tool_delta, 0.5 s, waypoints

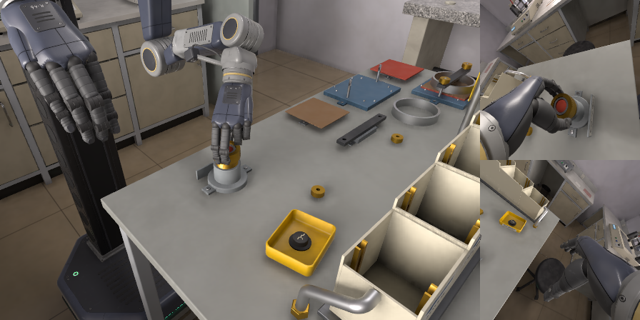R -206 221 419, 0 100 0, 70 0 -71, 96, tips 15 -12 123, 21 106 124, 4 106 125, -13 107 122, -28 104 102. L -34 421 618, 0 100 0, 18 0 98, 52, tips 16 -13 124, 24 -80 126, 6 -80 125, -10 -41 57, -22 -41 52. Base. Camera 506, -1 59 81, 100 1 0

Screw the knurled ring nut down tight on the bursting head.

R500500500500500500500 L500499499500500541505t500503500i500496500m500497500r501501500l500500501 B500500500
